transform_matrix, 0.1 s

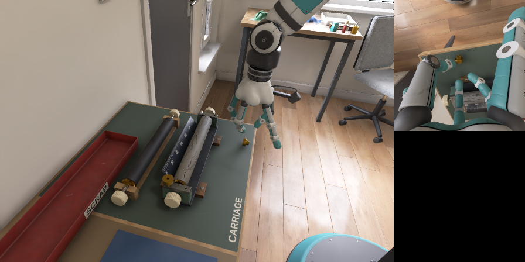R 582 -79 80, 1 0 -100, 89 45 1, 38, tips 0 -27 146, 111 -36 131, 16 22 146, -16 22 146, -111 -36 131. Base. Camera 585 516 495, 19 -77 -61, -96 -27 4
matrix: -0.452 0.892 0.006 0.582 0.892 0.452 0.002 -0.079 -0.001 0.006 -1.000 0.080; gripper: 0.038; thumb: 0.000 -0.027 0.146; index: 0.111 -0.036 0.131; middle: 0.016 0.022 0.146; ring: -0.016 0.022 0.146; little: -0.111 -0.036 0.131
base: 0.000 0.000 0.000

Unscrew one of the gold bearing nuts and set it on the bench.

matrix: -0.714 0.700 0.013 0.586 0.700 0.714 -0.002 -0.079 -0.011 0.007 -1.000 0.077; thumb: 0.000 -0.027 0.147; index: 0.113 -0.037 0.129; middle: 0.016 0.022 0.147; ring: -0.016 0.022 0.147; little: -0.113 -0.037 0.129
